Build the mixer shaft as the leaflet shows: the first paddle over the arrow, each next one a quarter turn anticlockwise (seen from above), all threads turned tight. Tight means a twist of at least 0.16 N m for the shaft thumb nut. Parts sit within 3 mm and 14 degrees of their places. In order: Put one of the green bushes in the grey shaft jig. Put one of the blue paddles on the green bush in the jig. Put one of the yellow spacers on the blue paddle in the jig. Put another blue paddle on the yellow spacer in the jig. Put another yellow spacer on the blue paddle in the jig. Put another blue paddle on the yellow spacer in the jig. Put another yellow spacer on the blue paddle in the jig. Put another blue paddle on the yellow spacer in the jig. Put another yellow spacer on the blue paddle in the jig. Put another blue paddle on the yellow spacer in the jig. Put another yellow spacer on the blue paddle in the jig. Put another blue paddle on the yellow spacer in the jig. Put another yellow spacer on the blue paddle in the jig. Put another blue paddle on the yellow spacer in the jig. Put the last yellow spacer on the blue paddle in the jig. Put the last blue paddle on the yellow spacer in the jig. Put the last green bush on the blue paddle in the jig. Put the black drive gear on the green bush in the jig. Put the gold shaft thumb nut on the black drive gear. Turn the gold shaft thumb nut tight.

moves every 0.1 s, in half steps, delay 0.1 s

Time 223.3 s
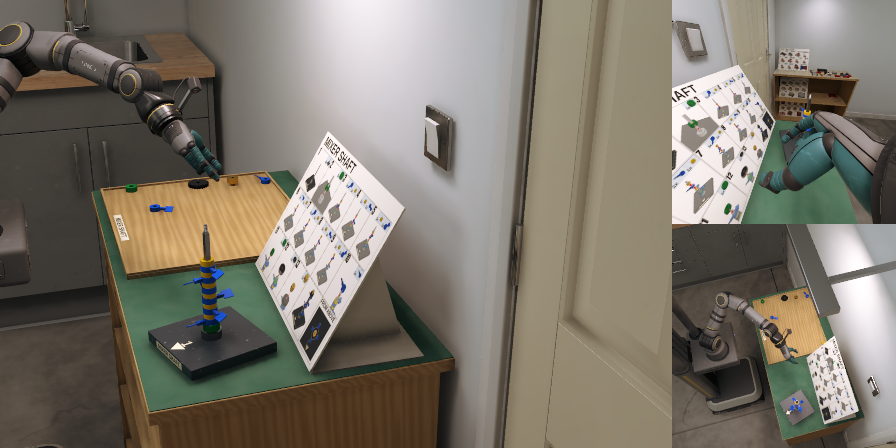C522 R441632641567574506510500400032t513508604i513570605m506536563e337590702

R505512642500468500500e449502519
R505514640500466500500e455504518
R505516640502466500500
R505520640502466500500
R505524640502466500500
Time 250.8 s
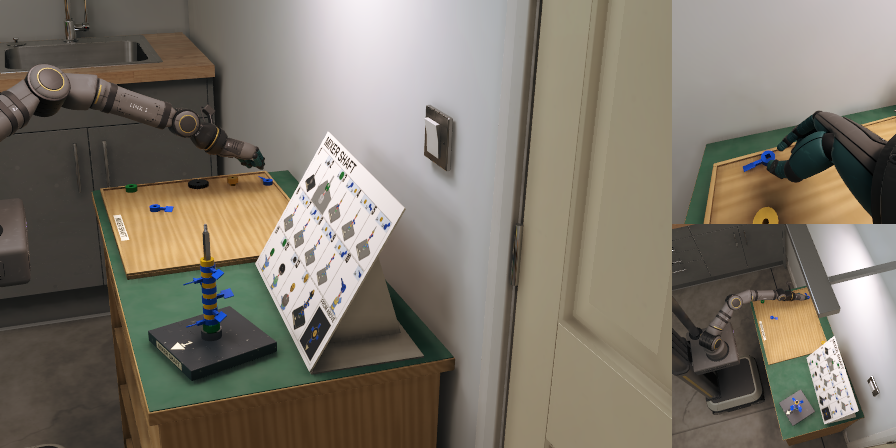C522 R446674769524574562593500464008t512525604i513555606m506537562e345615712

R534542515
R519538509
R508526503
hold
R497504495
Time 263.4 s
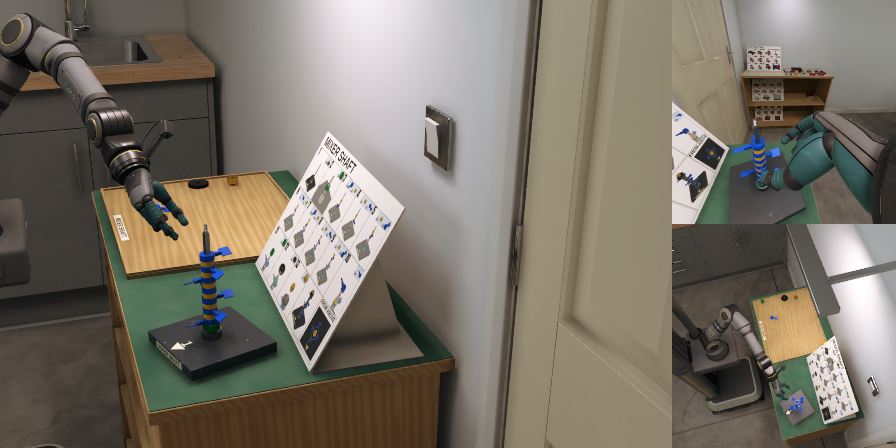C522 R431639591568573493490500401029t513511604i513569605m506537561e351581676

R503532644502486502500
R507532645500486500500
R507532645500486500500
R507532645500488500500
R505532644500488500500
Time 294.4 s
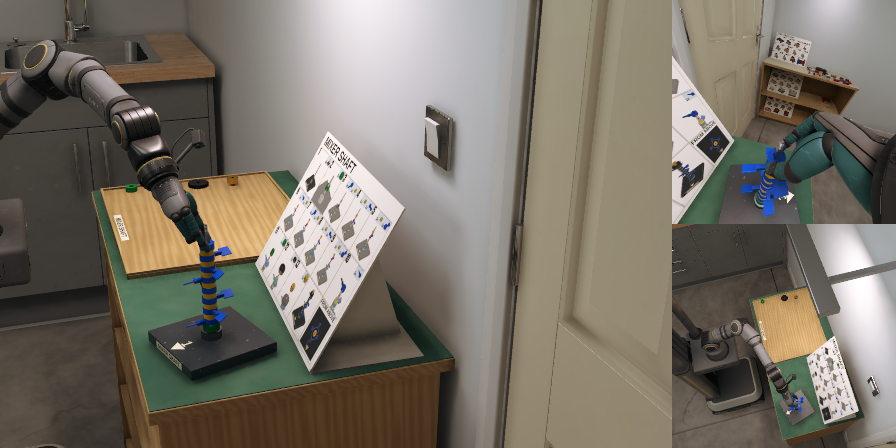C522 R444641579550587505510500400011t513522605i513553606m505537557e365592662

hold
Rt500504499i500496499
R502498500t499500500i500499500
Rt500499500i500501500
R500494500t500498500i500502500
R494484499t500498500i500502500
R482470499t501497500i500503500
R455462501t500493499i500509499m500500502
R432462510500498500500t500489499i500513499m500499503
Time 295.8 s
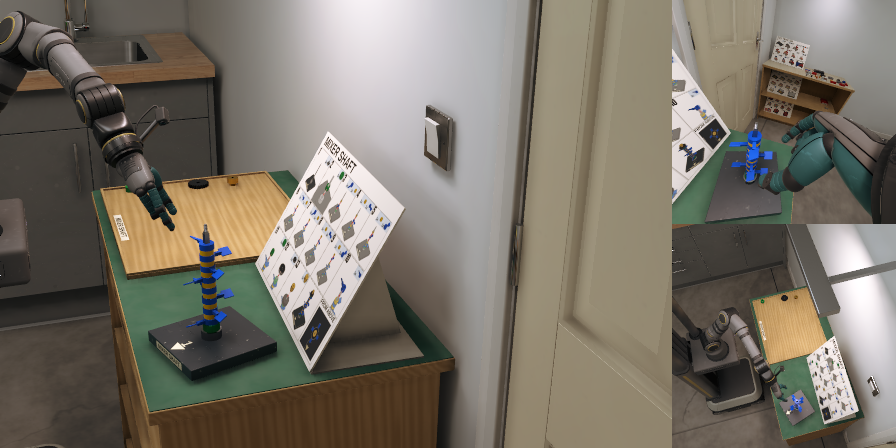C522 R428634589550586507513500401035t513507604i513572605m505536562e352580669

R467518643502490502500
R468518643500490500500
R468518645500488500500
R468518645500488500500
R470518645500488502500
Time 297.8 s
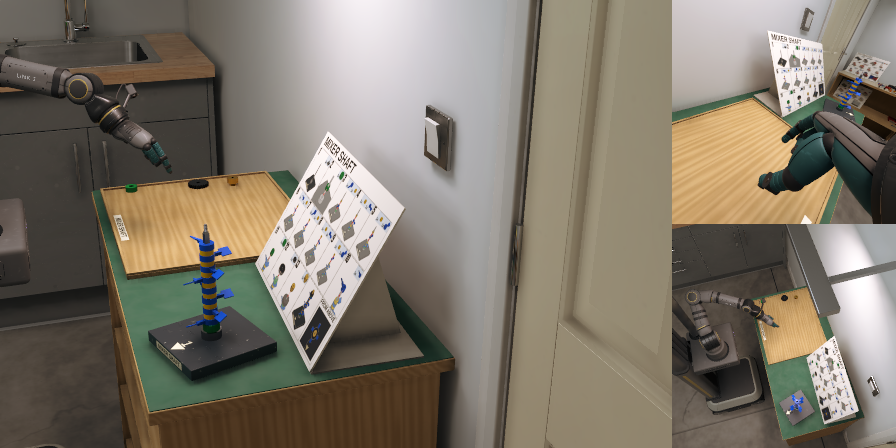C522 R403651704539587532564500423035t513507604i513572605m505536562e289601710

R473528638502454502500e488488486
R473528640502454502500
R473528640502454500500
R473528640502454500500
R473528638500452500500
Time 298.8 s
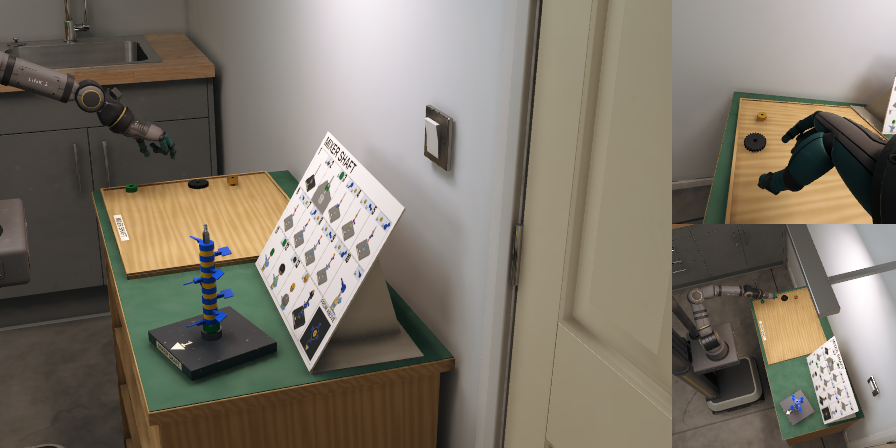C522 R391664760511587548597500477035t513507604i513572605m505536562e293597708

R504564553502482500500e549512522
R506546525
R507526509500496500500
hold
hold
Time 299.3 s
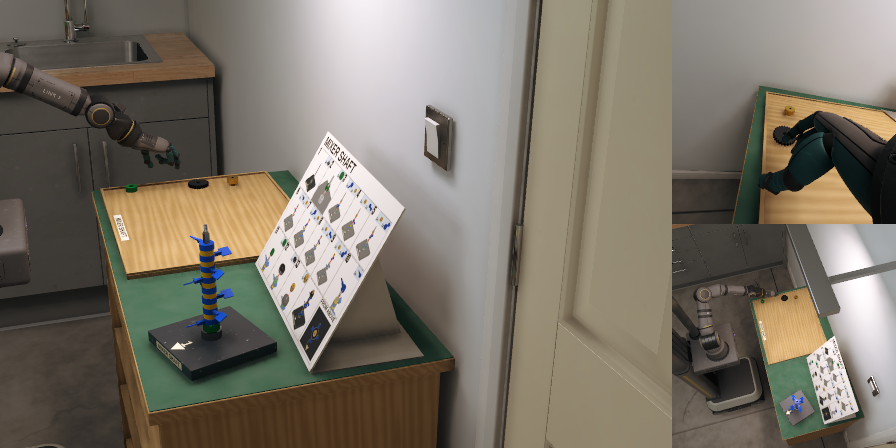C522 R391674770506587549599500487035t513507604i513572605m505536562e301599712

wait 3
R503500496
hold
hold
R501498496
hold
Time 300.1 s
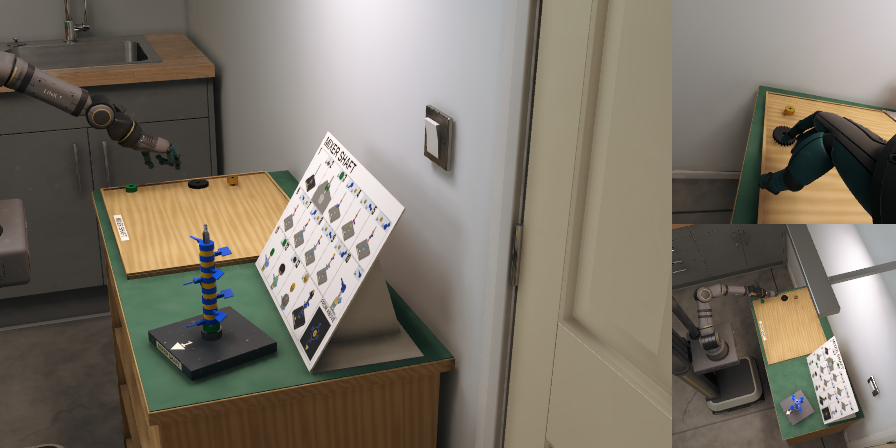C522 R391674770506587550599500488035t513507604i513572605m505536562e302598712

R500498498
hold
B499500500
B490500500
B475500500
B459500500
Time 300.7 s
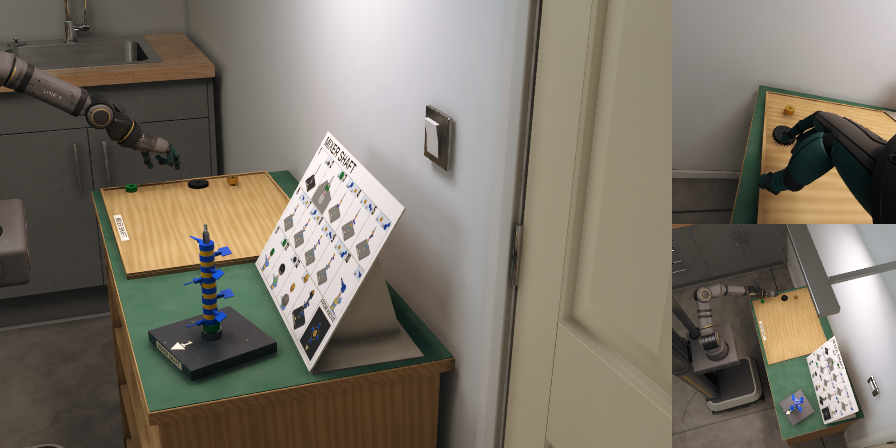C522 R390674769506587549599500488035t513507604i513572605m505536562e301598711

B450500500
B451500500
B460499500
B476499500
hold
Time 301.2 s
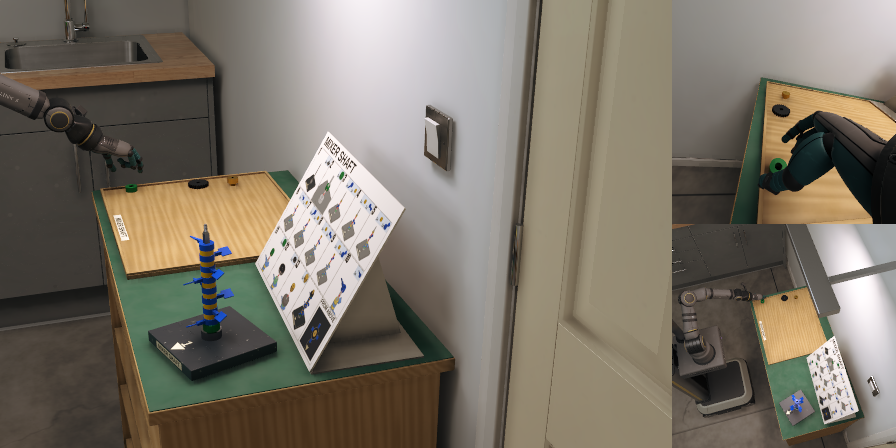C522 R368673761506587550599500488035t513507604i513572605m505536562e280598704

hold
hold
hold
hold
hold
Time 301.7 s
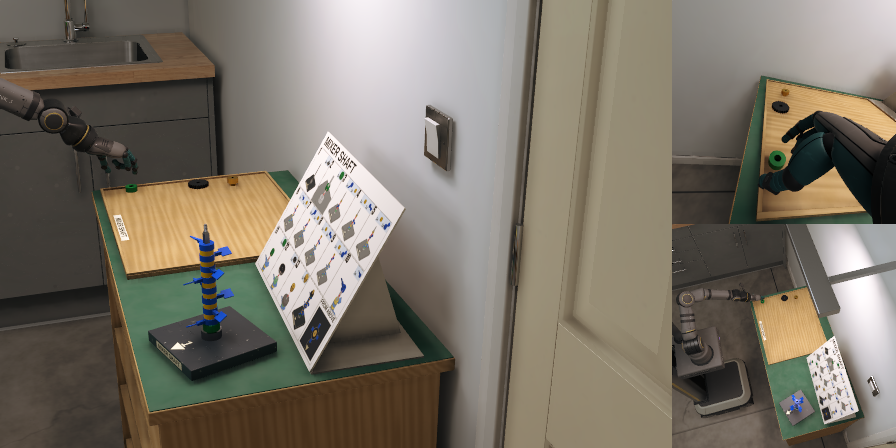C522 R367674761506587549599500488035t513507604i513572605m505536562e278598703

R502500498
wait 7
R512510498t500506500i500495500
R525522496
R533536495i500495500
R533544495t500504500i500495500
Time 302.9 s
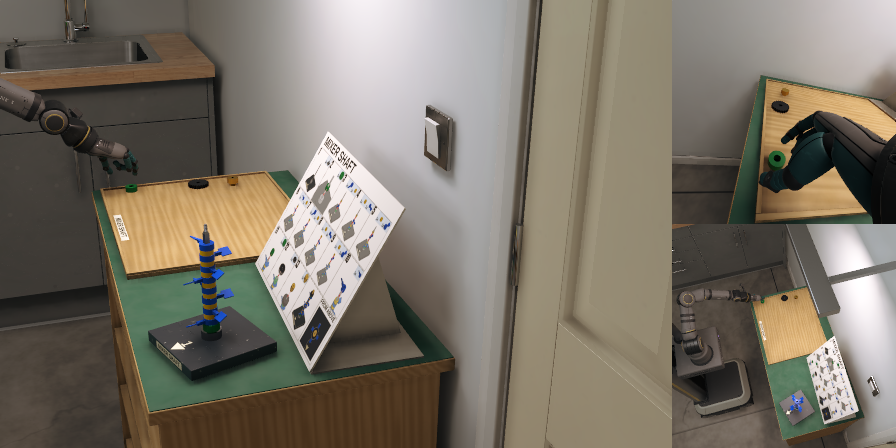C522 R368675761506587549599500488029t513510604i513568605m505536562e280598703

R523546495t500504500i500495500
R512540498i500495500
R507526497t499504500i500495500
Rt499504500i500495500
R502504498t500504500i500495500
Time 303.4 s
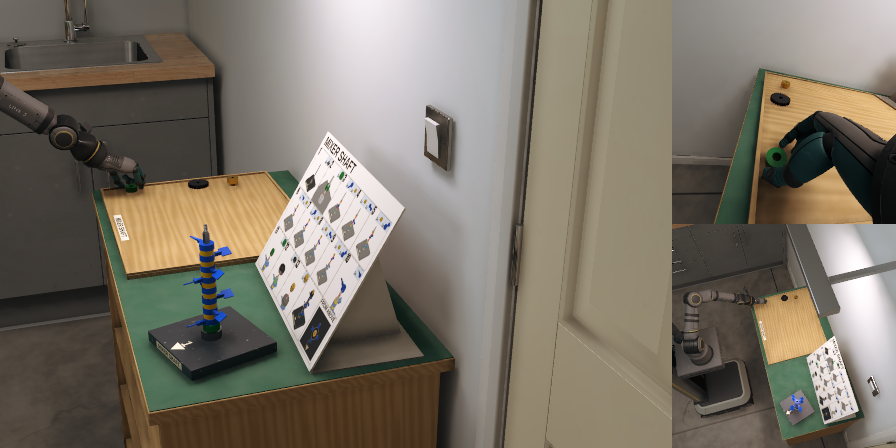C522 R373683760506587549599500488021t513515604i513561605m505536562e289599705

Rt500504500i500494500
Rt500505500i500494500
Ri500494500
Rt499501500i500498500
Rt500505499i501494498m500500499
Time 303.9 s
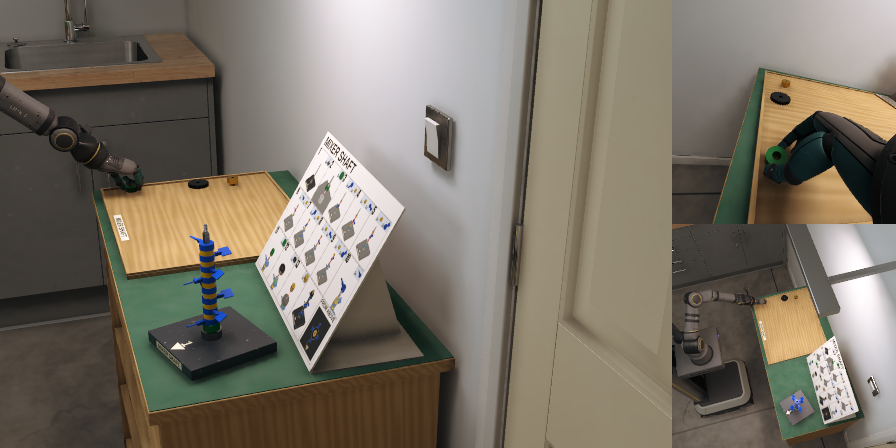C522 R373684760506587550599500488014t513519605i513555606m505536562e290598705

R501490496500502500500i501494498m500500497
R501468494t500508499i501492498
R505446479500508500500t500507499i501494499m500500497
R509434455500516500500t500506499m500500497
R515436425500526500500
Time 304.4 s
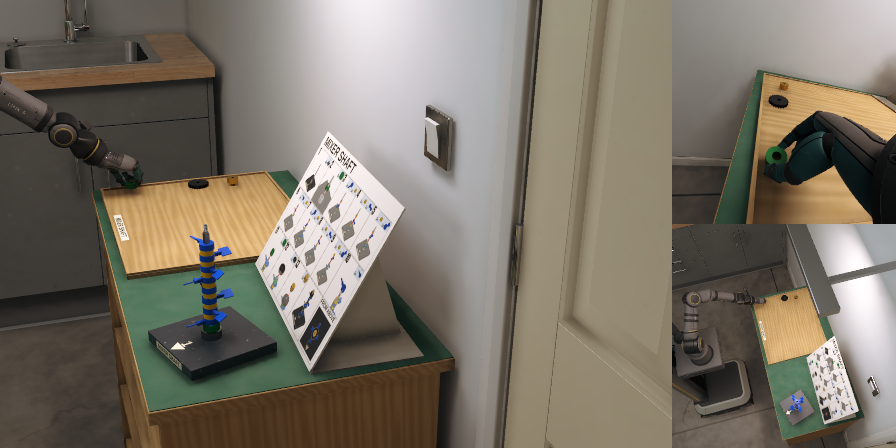C522 R373680759507587549599500486013t513520605i513554606m506536560e286598704

R519440400500536500500
R524444380500542500500
R527444373500546500500
R528444369500546500500e454518497
R528444369500548500500t501506499
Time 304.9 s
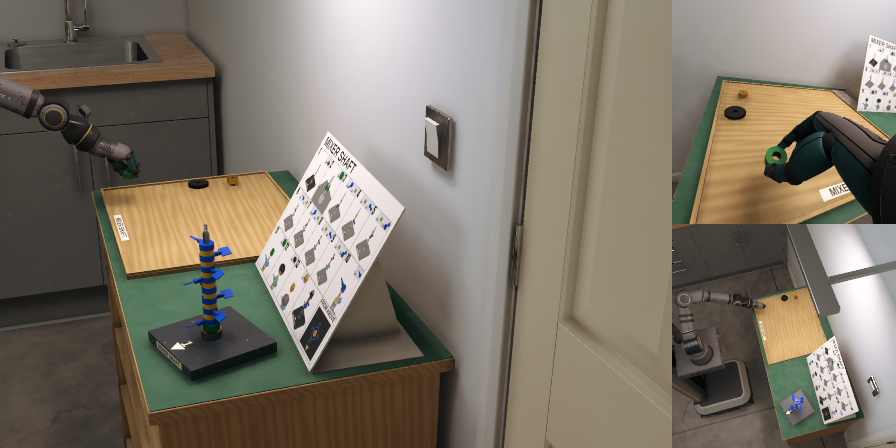C522 R377668740518587547593500464013t513519605i513554606m506536557e275598702

R526446366500548500500t501507498i500493498
R526446366500548500500m500501499
R528446367500548500500t501507499
R528446369498548500500i501493498
R528446369498548500500
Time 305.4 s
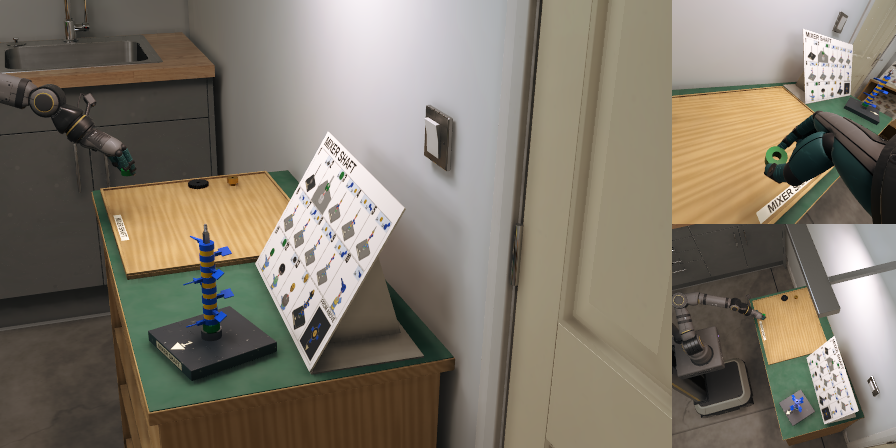C522 R382657714532586539577500436013t513520604i513554606m506537557e270601702

R528446369498546500500
R528446369500546500500
R528448369500546500500t501506499i501494499m500500499
R528448369500548500500i501495499
R528448369498546500500i501494499m500499500e566510518
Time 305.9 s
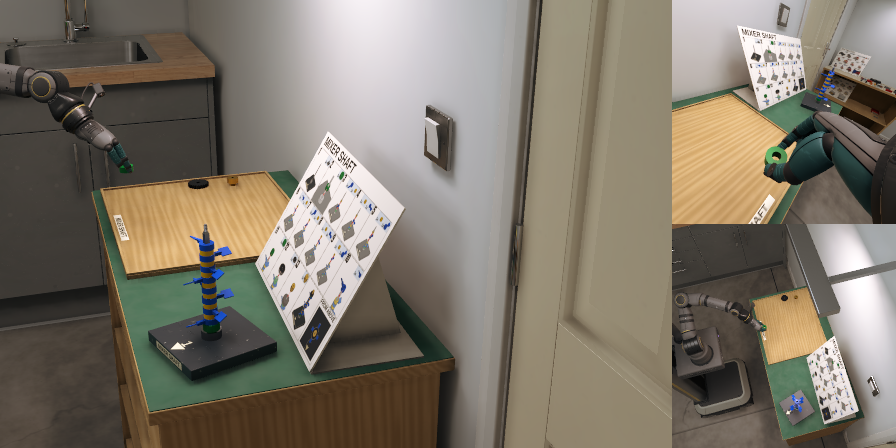C522 R388646687543586527552500415014t513519605i513554606m506537556e275603705

R530450369498544500500
R530454369500542500500
R530458367500538500500m500500501
R530462365500536500500
R531466363500532500500
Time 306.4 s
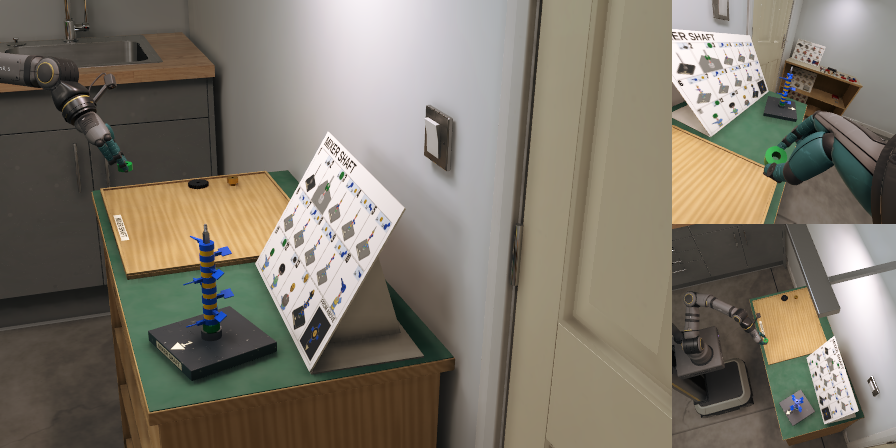C522 R394636661548587513525500403013t513519605i513554606m506537556e289602707

R531470361500528500500
R531476361500526500500
R531480359498522500500
R531484359498520500500
R531488359498516500500
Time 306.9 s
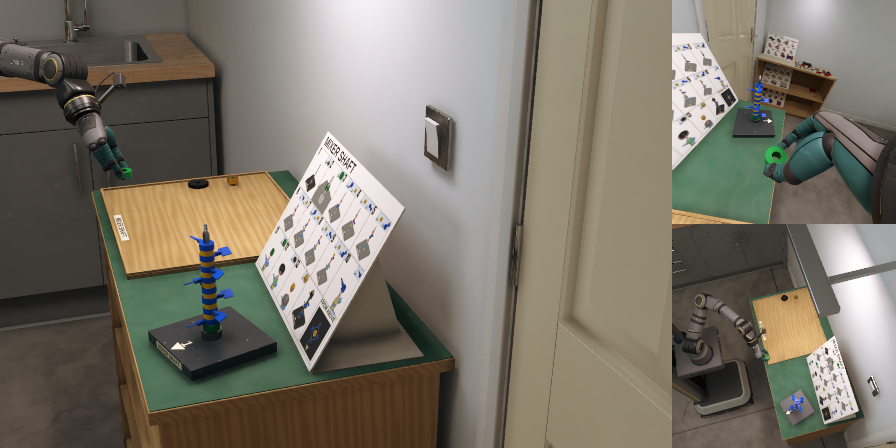C522 R400631633549587503505500400013t513519605i513554606m506537557e308597701

R531490359500514498500
R531492359500512498500e585482422
R532494357500510498500t500507498e581488415
R532496357498510500500i501493498m500500499
R531496359498510500500
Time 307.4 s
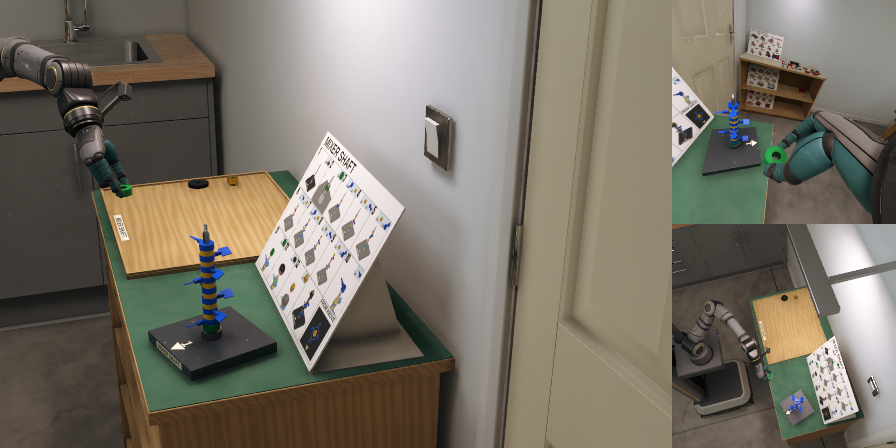C522 R406629604550587498495500400013t513519605i513554606m506537557e326593686

R531496361500510500500
R529496371500508498500
R525496390500506498500
R518498422
hold
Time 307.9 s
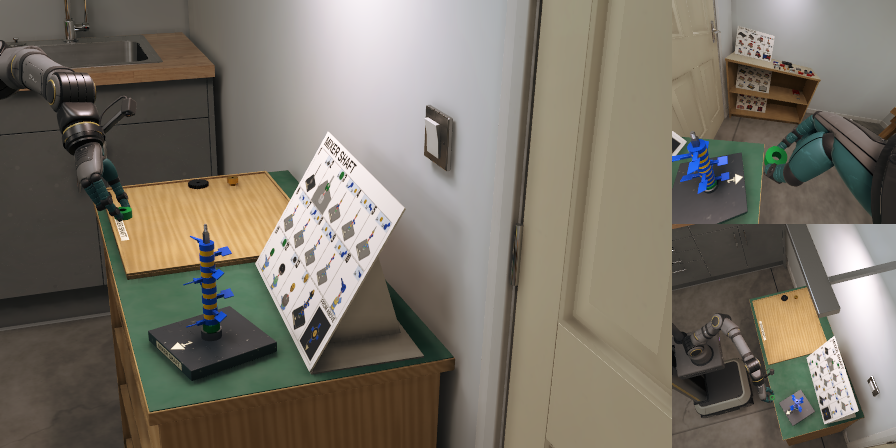C522 R412628577549587495488500401013t513519604i513554606m506537556e339593666

R505500482t501506499i501494498
Ri501495499
Rm500500501
Ri500495499
hold
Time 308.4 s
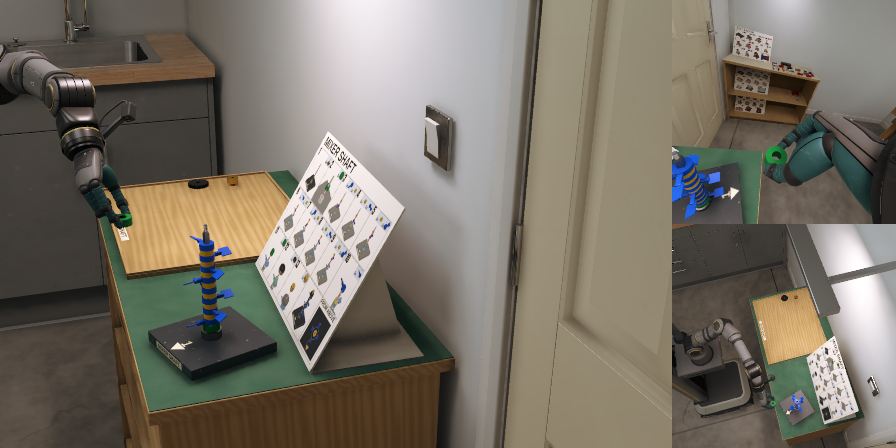C522 R413628572550587494488500401013t513519604i513554606m506537556e341594662

hold
R500498502
hold
hold
hold
B501500500
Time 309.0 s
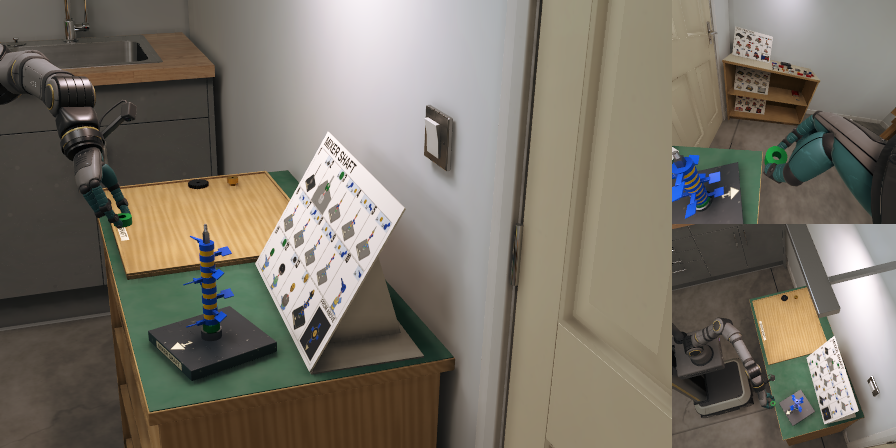C522 R413628572550587494488500401013t513520604i512554606m506537557e341594662

B510500500
B525500500
B540501500
B549501500
B548501499
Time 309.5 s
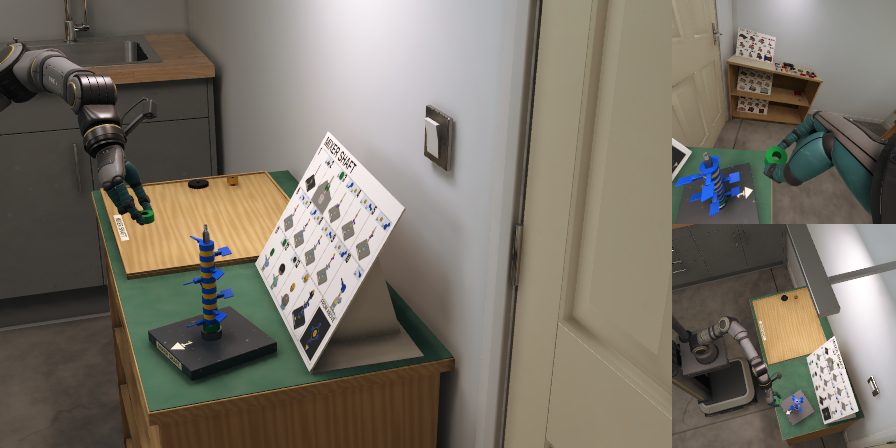C522 R424628576550587494488500401013t513520604i512554606m506537557e349594665

R500500500500502500500 B539500499
B523500500
hold
hold
hold
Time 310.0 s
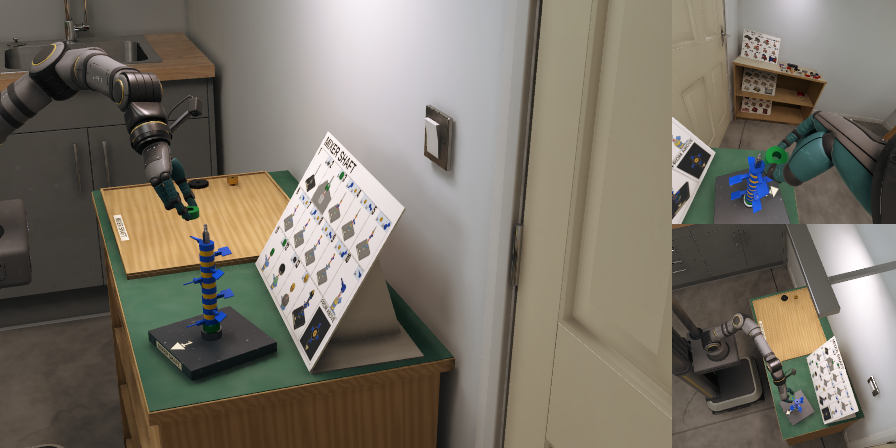C522 R437628581550587493487500401013t513520604i512554606m506537557e365594671

hold
hold
hold
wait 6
R517502496
R533506495t500505499i501493498
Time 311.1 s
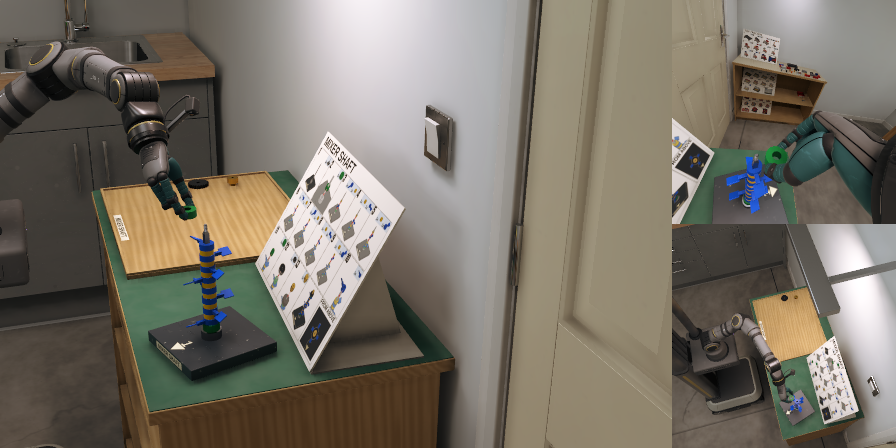C522 R437628581550587494487500401013t513520604i512554606m506537557e365594671

R542512492
R537518493498500500500
R525524496
R512530498
R504532499
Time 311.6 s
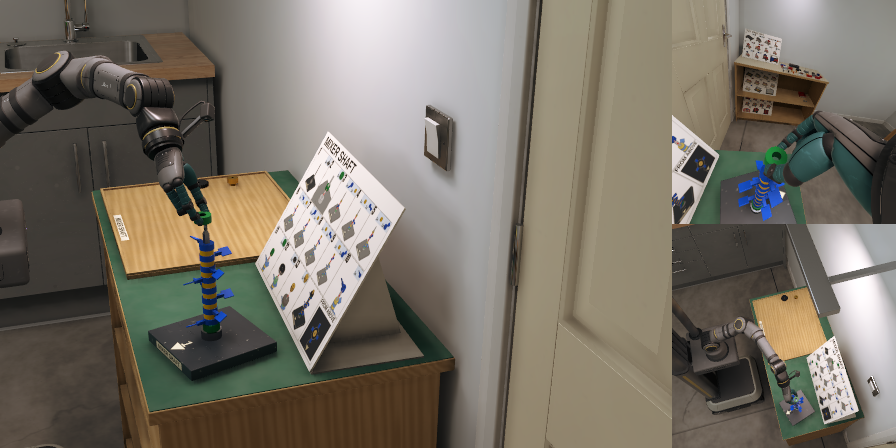C522 R443630579549587493487499401014t513519604i513553606m506537557e368598667

R500532500
R500532500
R500530500
R500522500
hold
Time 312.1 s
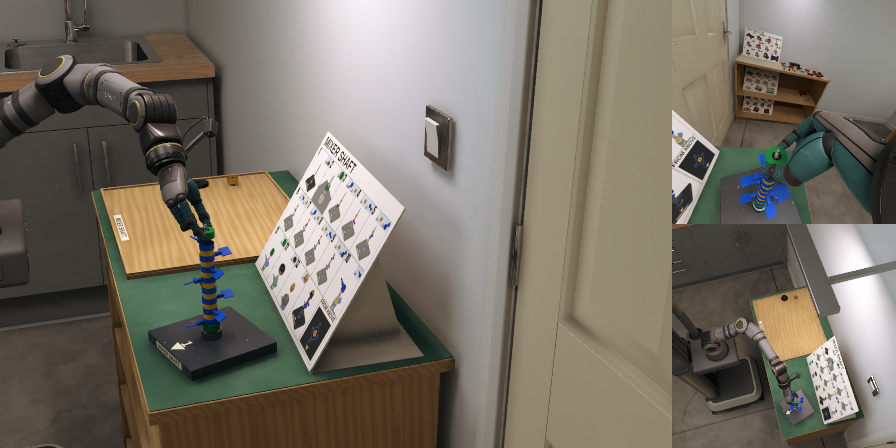C522 R443637579550586493487499401014t513519604i513554606m506537557e369600668

hold
hold
hold
R500498500t500503500i500497500
Rt500501500i500499500
R500496500t500499500i500501500
